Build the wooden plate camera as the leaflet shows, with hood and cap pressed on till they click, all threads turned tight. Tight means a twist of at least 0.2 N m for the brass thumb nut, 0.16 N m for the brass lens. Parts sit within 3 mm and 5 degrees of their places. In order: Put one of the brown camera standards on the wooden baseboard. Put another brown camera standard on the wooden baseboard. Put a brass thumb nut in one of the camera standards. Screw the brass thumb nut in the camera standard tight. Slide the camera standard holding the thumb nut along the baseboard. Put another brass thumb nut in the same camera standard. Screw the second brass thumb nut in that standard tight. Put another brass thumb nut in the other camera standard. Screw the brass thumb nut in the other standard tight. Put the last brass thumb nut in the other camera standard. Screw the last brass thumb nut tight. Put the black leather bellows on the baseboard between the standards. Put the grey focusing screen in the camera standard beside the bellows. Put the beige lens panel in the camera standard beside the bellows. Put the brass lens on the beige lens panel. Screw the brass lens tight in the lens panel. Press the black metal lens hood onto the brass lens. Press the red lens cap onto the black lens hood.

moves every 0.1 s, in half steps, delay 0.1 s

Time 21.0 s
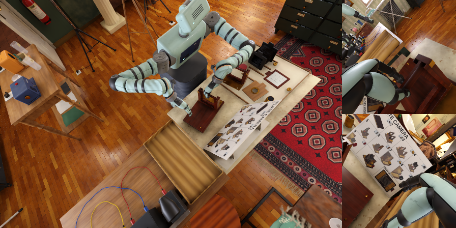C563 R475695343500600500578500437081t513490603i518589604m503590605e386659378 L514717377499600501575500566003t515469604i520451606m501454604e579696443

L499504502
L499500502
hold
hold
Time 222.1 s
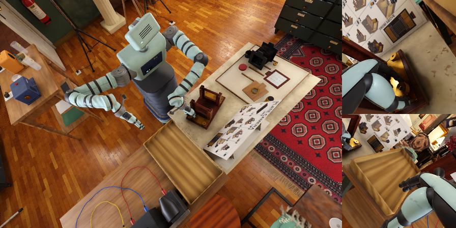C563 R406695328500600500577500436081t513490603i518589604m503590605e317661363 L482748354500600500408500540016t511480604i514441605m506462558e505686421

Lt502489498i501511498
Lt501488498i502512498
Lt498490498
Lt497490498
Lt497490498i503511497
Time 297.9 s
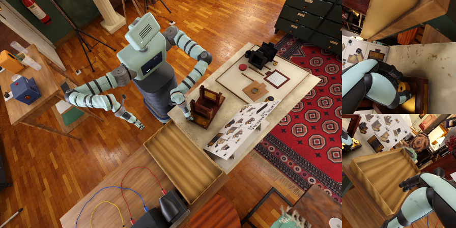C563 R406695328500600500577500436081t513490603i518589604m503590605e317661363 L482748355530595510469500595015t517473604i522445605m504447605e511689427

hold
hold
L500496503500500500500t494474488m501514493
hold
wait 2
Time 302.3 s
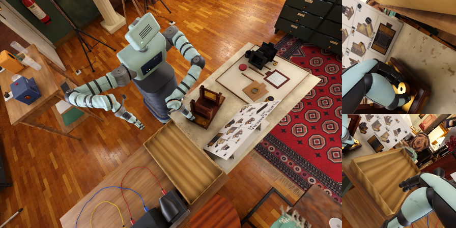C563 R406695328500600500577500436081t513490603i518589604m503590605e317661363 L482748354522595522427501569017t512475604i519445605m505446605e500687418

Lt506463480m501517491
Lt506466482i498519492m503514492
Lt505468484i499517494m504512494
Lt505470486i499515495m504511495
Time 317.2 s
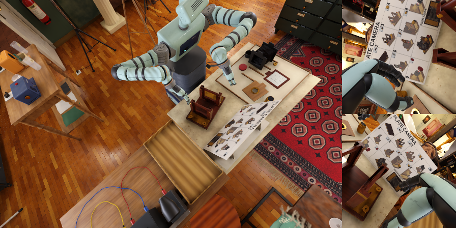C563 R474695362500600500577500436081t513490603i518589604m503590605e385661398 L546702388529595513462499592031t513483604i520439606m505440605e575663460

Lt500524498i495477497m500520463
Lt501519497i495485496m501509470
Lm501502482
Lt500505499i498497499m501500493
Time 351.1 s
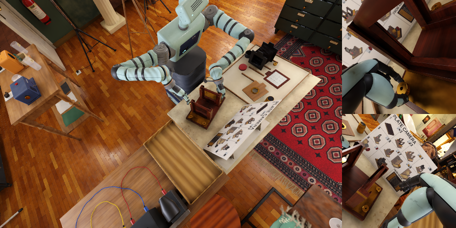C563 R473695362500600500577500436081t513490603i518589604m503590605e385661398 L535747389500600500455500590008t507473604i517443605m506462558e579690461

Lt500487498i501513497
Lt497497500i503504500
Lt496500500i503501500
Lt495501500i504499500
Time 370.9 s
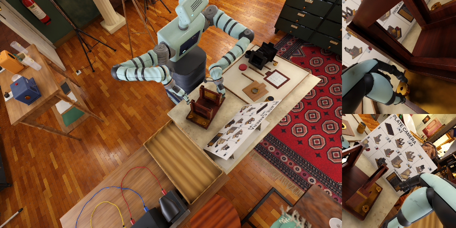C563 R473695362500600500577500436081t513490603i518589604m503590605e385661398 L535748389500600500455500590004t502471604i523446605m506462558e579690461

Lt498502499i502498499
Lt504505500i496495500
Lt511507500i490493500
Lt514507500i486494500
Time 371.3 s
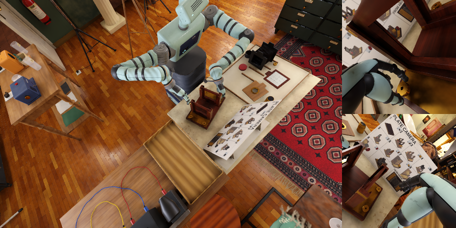C563 R474695362500600500577500436081t513490603i518589604m503590605e385661398 L535748389500600500455500590005t497471604i527445605m506462558e579690461

Lt511503499i489498499
Lt507497499i495504499
Lt503491498i500510499
Lt501488498i501512498
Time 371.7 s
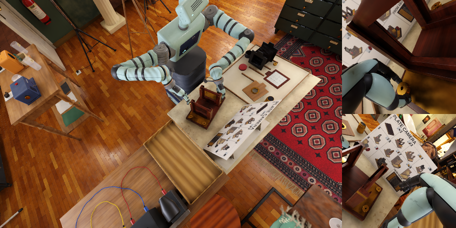C563 R473695362500600500577500436081t513490603i518589604m503590605e385661398 L535748389500600500455500590013t512477604i512440605m506462558e579690461

Lt498490498i501511498
Li502511498
Lt497490497i503511497
Lt497489497i504511497
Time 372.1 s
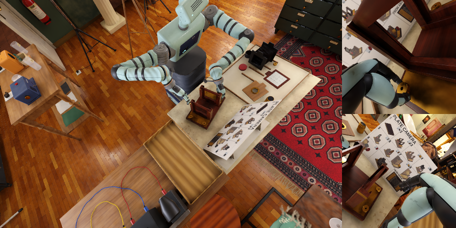C563 R473695362500600500577500436081t513490603i518589604m503590605e385661398 L535748389500600500456500590009t512474604i513442605m506462558e579690461

Lt496488498i504512497
Lt496487498i504512497
Li504513497
L500498503t499486498
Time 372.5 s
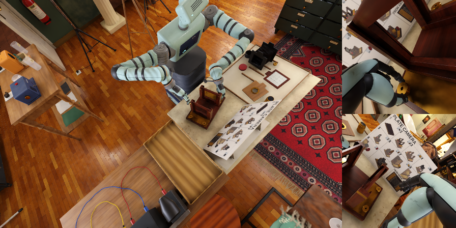C563 R473695362500600500577500436081t513490603i518589604m503590605e385661398 L535748389500600500455500590007t505473605i519444605m506462558e579690461

Li501513497
Lt496498500i503502500
Lt495501500i504499500
Lt496502500i503498500
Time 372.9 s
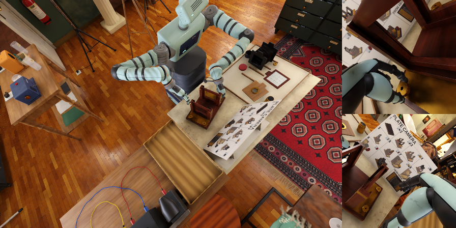C563 R473695362500600500577500436081t513490603i518589604m503590605e385661398 L535748389500600500455500590002t500470605i525447605m506462558e579690461

Lt501505500i499496500
Lt508507500i492493500
Lt514507500i487493500
Lt514505500i488495500
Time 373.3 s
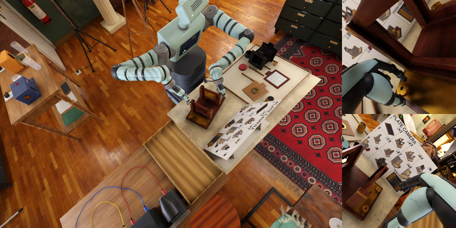C563 R473695362500600500577500436081t513490603i518589604m503590605e385661398 L535748389500600500456500590010t502475605i522441605m506462558e579691461

Lt509500499i493502499
Lt504493498i498508499
Lt501488497i500513498
Lt498489498i501512498
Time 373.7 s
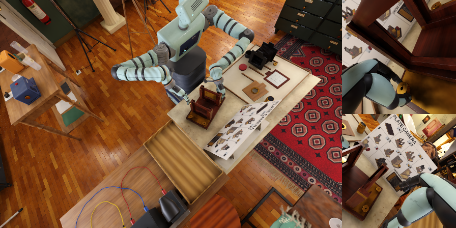C563 R473695362500600500577500436081t513490603i518589604m503590605e385661398 L535748389500600500455500590011t513475604i513441605m506462558e579691461

hold
Lt497490498i502511498
Lt497490497i504511497
Lt496489497i505512497
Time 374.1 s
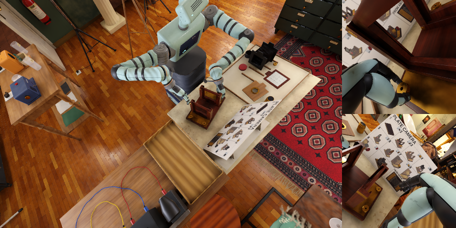C563 R473695362500600500577500436081t513490603i518589604m503590605e385661398 L535748389500600500455500590009t511474604i513442605m506462558e579690461

Lt496488498i505512497
Lt497487498i504513497
Lt498486498
Li501513497
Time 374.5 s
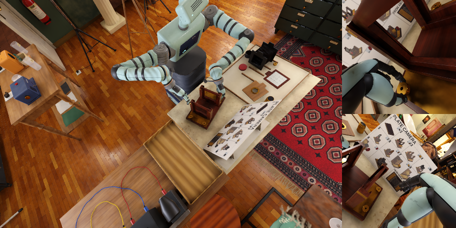C563 R473695362500600500577500436081t513490603i518589604m503590605e385661398 L535748389500600500455500590006t504472605i521445605m506462558e579690461

Lt497497500i503503500
Lt496500500i504501500
Lt496501500i504499500
Lt499503500i501497500
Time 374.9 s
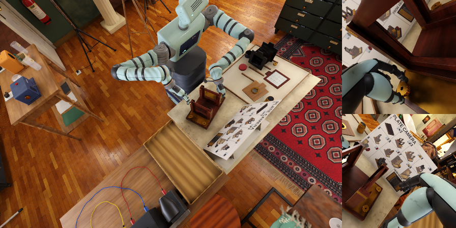C563 R473695362500600500577500436081t513490603i518589604m503590605e385661398 L535748389500600500455500590003t499470605i525447606m506462558e579690461

Lt505506500i495493500
Lt511508500i488492500
Lt514507500i486494500
Lt511502499i491499499
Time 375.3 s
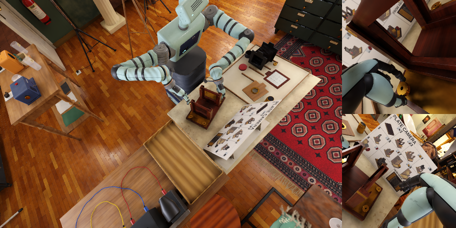C563 R473695362500600500577500436081t513490603i518589604m503590605e385661398 L535748389500600500455500590011t503475605i522441606m506462558e579691461

Lt506495499i496506499
Lt502489497i500511498
Lt501488497i501512498
Lt498490498
Li502511498
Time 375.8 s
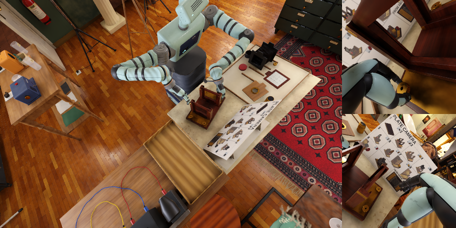C563 R473695362500600500577500436081t513490603i518589604m503590605e385661398 L535748389500600500455500590010t512475604i512442605m506462558e579691461

Lt497490498
Li503511497
Lt497489497i504512497
Lt497488497i504512497
Lt497488497i503512497
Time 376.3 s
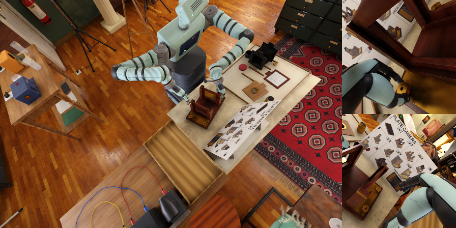C563 R473695362500600500577500436081t513490603i518589604m503590605e385661398 L535748389500600500455500590010t510474605i515442605m506462558e579690461

Lt498488497
Li501512497
Lt498500500i503500500
Lt497503500i503497500
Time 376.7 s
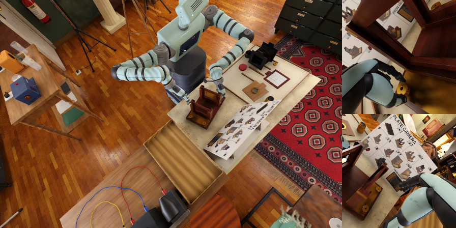C563 R473695362500600500577500436081t513490603i518589604m503590605e385661398 L535748389500600500455500590007t504472604i520444605m506462558e579691461

Lt498504500
Lt502504500i498496500
Lt507504500i493496500
Lt510503500i490497500
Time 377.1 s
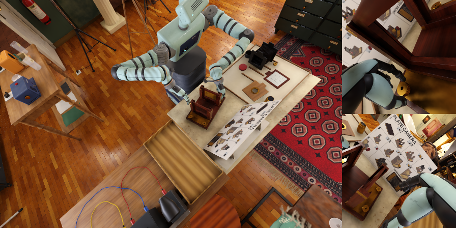C563 R474695362500600500577500436081t513490603i518589604m503590605e385661398 L535748389500600500455500590013t503476604i521440605m506462558e579691461

Lt509501500i492500500
Lt505497499i496504499
Lt502491499i500510499
Lt501488498i502512498
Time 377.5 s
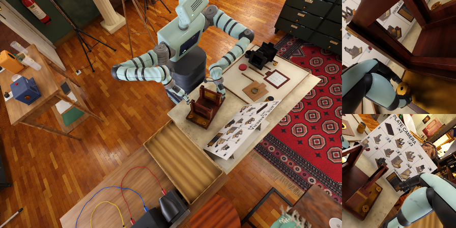C563 R473695362500600500577500436081t513490603i518589604m503590605e385661398 L535748389500600500456500590013t513477604i512440605m506462558e579691461

Lt498490498i502511498
hold
Lt498491498
hold
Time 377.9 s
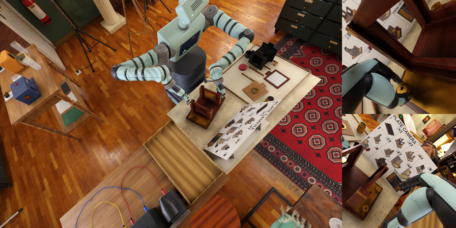C563 R473695362500600500577500436081t513490603i518589604m503590605e385661398 L535748389500600500455500590009t512474604i513442605m506462558e579690461

Lt499490498
Lt499490497i502511497
Lt498490497
Li502511497
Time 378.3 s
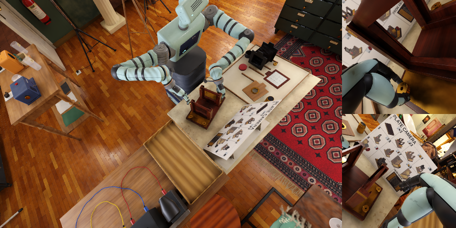C563 R473695362500600500577500436081t513490603i518589604m503590605e385661398 L535748389500600500455500590009t511474604i514442605m506462558e579690461

hold
Lt500501500i501500500
Lt499504500i501497500
Lt499504500i501496500
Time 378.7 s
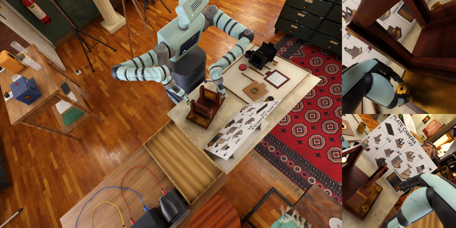C563 R473695362500600500577500436081t513490603i518589604m503590605e385661398 L535748389500600500455500590010t509474604i515442605m506462558e579691461

Lt500503500i500497500
Lt502502500i498498500
Lt504501500i496499500
Lt505501500
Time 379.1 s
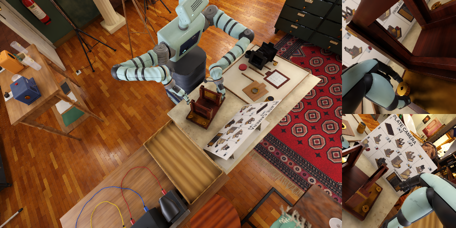C563 R474695362500600500577500436081t513490603i518589604m503590605e385661398 L535748389500600500455500590016t510478604i514438605m506462558e579691461

Lt503498500i499503500
Lt502493499i501508499
Lt500488498i501512498
Lt498488498i502512498
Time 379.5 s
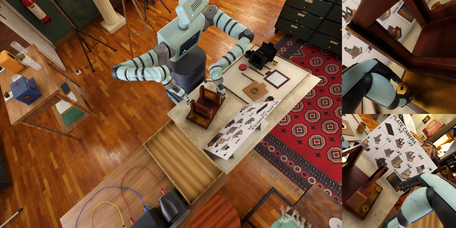C563 R473695362500600500577500436081t513490603i518589604m503590605e385661398 L535748389500600500456500590011t514476604i512441605m506462558e579691461

hold
hold
hold
Lt499491497
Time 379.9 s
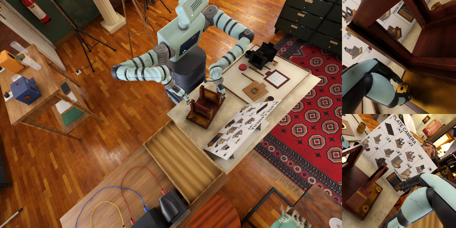C563 R473695362500600500577500436081t513490603i518589604m503590605e385661398 L535748389500600500455500590009t512474605i513442605m506462558e579690461

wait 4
Lt501490497
Lt500495498i500506498
Lt500501499i500499499
Lt500505500i500496500
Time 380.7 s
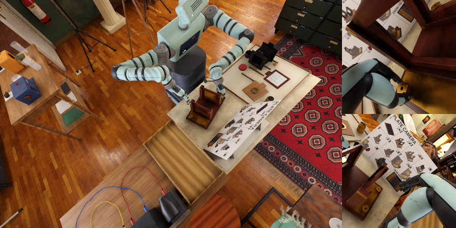C563 R473695362500600500577500436081t513490603i518589604m503590605e385661398 L535748389500600500455500590010t512474604i513442605m506462558e579691461

hold
hold
hold
hold
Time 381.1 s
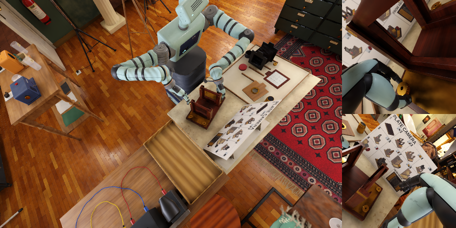C563 R473695362500600500577500436081t513490603i518589604m503590605e385661398 L535748389500600500455500590016t512479604i513438605m506462558e579691461

hold
Lt501502500i500502500m500501503
Lm500501504
Lt501500500i500501500
Lt500496500i500505500
hold
Li500503500
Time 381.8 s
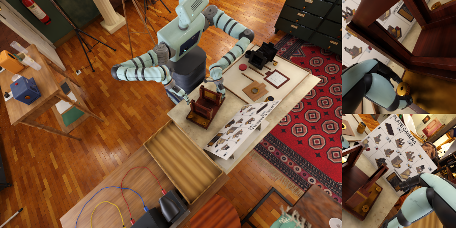C563 R473695362500600500577500436081t513490603i518589604m503590605e385661398 L535748389500600500456500590015t513479604i513440605m506463562e579691461

Lt500497500i500500499
Lt500497500
Lt500499501
Lt500499499i500506499
Lt500495498i501510498m500500498
Lt500494498m500500497
hold
Lt501494499i501508499m500500497
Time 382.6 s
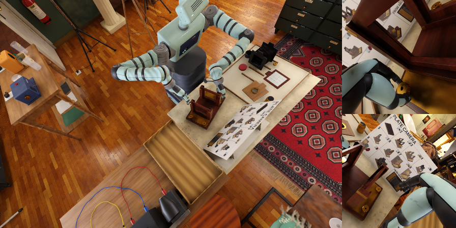C563 R474695362500600500577500436081t513490603i518589604m503590605e385661398 L535748389500600500456500590010t513475604i513442605m506463560e579691461

hold
Lm500500497
hold
hold
Lm500500498
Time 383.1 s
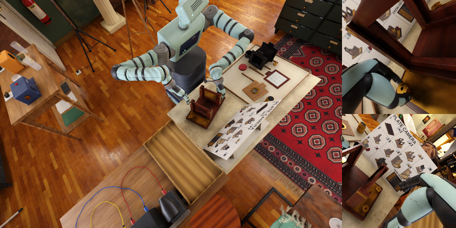C563 R473695362500600500577500436081t513490603i518589604m503590605e385661398 L535748389500600500456500590010t513475604i513442605m506463555e579691461

hold
hold
Lm500499498
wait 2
Lt501493498i501507498m500500501
Lt500502500i500498500m500501502
Lt500505500i500495500m500501503
hold
Lt501503500i499498500m500500502
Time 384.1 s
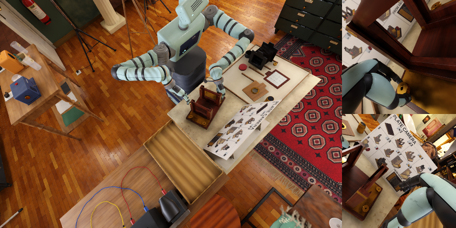C563 R473695362500600500577500436081t513490603i518589604m503590605e385661398 L535748389500600500456500590013t513477604i513440605m506463555e579691461

Lm500500502
Lt502500500
Lt501497500i500503500
Lt501492499i501508499m500500501
Lt500488498i501512498
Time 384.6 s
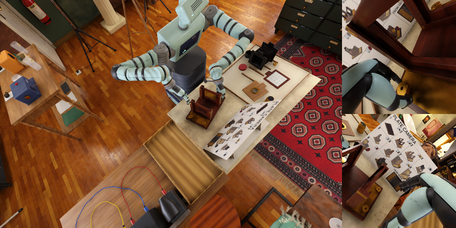C563 R473695362500600500577500436081t513490603i518589604m503590605e385661398 L535748389500600500456500590016t514479604i512438605m506463557e579691461

Lt498489498i502512498
Lt497491498m500500501
Lt497491498i503510498
Lt497490498i504511498
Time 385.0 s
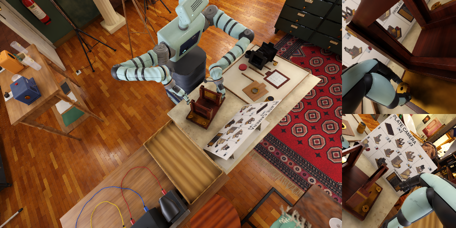C563 R473695362500600500577500436081t513490603i518589604m503590605e385661398 L535748389500600500456500590009t513475604i513442605m506463558e579691461

Lt496489497i504511497
Lt496488497i504512497
L500498503t496487498i503512497
Lt498487498i503513497
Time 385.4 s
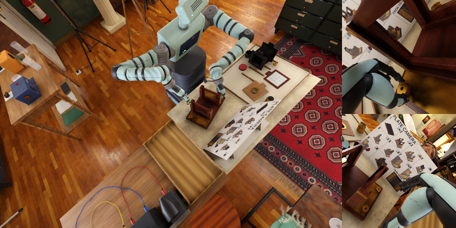C563 R473695362500600500577500436081t513490603i518589604m503590605e385661398 L535748389500600500455500590008t509474604i517443606m506463559e579691461

Lt499487498
Lt496497500i503503500
Lt495500500i503500500
Lt495501500i504498500
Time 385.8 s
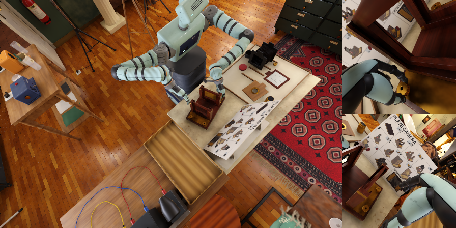C563 R473695362500600500577500436081t513490603i518589604m503590605e385661398 L535748389500600500455500590003t501470604i525447605m506463559e579691461

Lt498503500i501496500
Lt505506500i496493500
Lt512508500i489492500
Lt515507500i486494500
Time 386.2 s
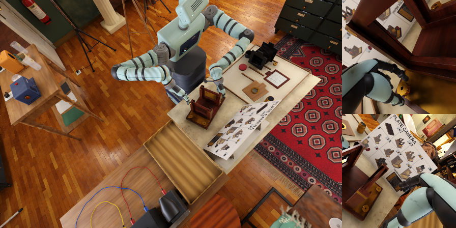C563 R474695362500600500577500436081t513490603i518589604m503590605e385661398 L535748389500600500455500590006t498472605i527444606m506463559e579691461

Lt511502499i489499500
Lt506496498i494505499
Lt502490498i499511499
Lt501488498i501513498
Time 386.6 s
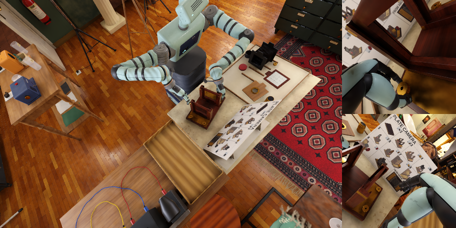C563 R473695362500600500577500436081t513490603i518589604m503590605e385661398 L535748389500600500455500590013t513477604i512439605m506463559e579691461

Lt498491498i502511498
Lt498491498i503510498
Lt497491498
Lt496490498i504511497
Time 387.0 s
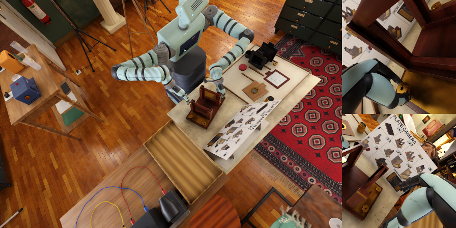C563 R473695362500600500577500436081t513490603i518589604m503590605e385661398 L535748389500600500456500590009t513474604i513442606m506463559e579691461

Lt496489498i505512497
Lt496488498i505512497
Lt497487498i503513497
Lt499487498i501513497
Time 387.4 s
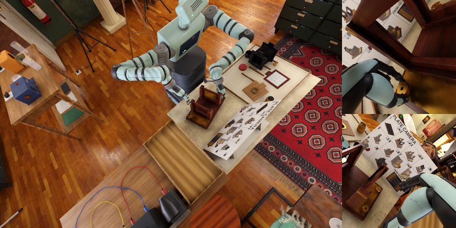C563 R473695362500600500577500436081t513490603i518589604m503590605e385661398 L535748389500600500455500590008t507473604i519443606m506463559e579691461

hold
Lt496499500i503501500
Lt496502500i505498500
Lt497503500i504497500
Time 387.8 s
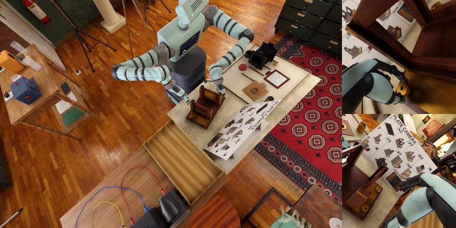C563 R473695362500600500577500436081t513490603i518589604m503590605e385661398 L535748389500600500455500590002t500470604i525447606m506463559e579691461

Lt502506500i499495500
Lt509508500i491493500
Lt514507500i486493500
Lt513504500i487497500
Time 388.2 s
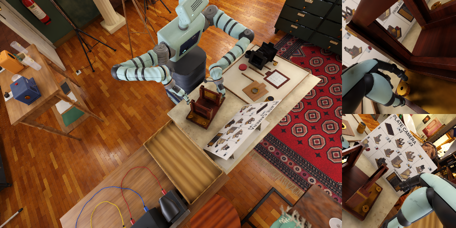C563 R473695362500600500577500436081t513490603i518589604m503590605e385661398 L535748389500600500455500590010t501475605i525442606m506463559e579691461

Lt508498499i492502499
Lt504492498i498509499
Lt502488497i501512498
Lt499490498i502511498
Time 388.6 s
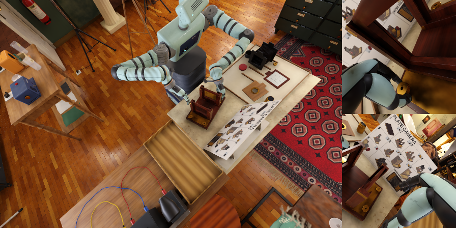C563 R473695362500600500577500436081t513490603i518589604m503590605e385661398 L535748389500600500455500590011t513476604i512441605m506463559e579691461

Lt498491498
Lt497491498i503511498
Lt496490498i504511498
Lt496489498i505512498
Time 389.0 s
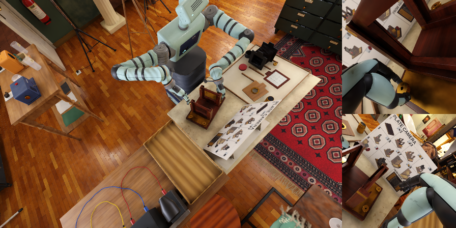C563 R473695362500600500577500436081t513490603i518589604m503590605e385661398 L535748389500600500455500590009t512474604i513442606m506463559e579691461

Lt496488498i504512497
Lt497487498i503512497
Lt499487498i502513497
hold
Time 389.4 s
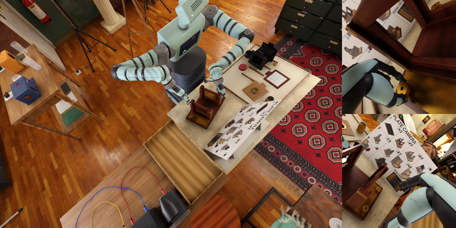C563 R473695362500600500577500436081t513490603i518589604m503590605e385661398 L535748389500600500455500590006t506473604i520444606m506463559e579691461

Lt497498500i503502500
Lt496501500i504499500
Lt495502500i504498500
Lt499504500i501496500
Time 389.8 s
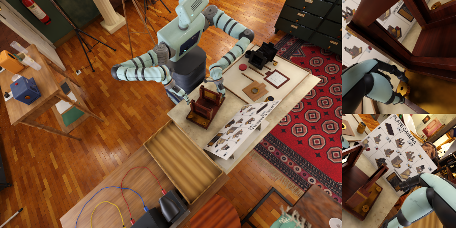C563 R473695362500600500577500436081t513490603i518589604m503590605e385661398 L535748389500600500455500590003t500470604i526447606m506463559e579691461

Lt506507500i494493500
Lt513508500i487493500
Lt515506500i486495500
Lt511501499i491500499
